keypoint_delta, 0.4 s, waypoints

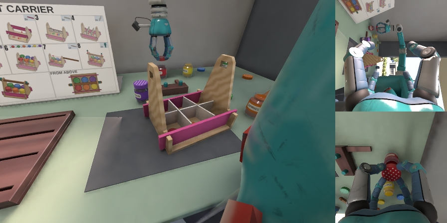R -28 106 527, 1 100 0, 51 -1 86, 35, tips 0 -23 122, 24 0 122, 0 25 122, -25 0 122. L -286 -32 59, 52 0 85, -60 -71 37, 91, tips 0 52 123, 52 0 123, 0 -52 123, -52 0 123. Base. Head -49 38. Camera 183, 0 61 79, 100 0 0

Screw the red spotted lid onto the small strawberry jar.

R494516502516500510501500484t500534477i458500468m500456466r543500467 L500500500497497502503503498t500500500i500500500m500500500r500500500 B500500500
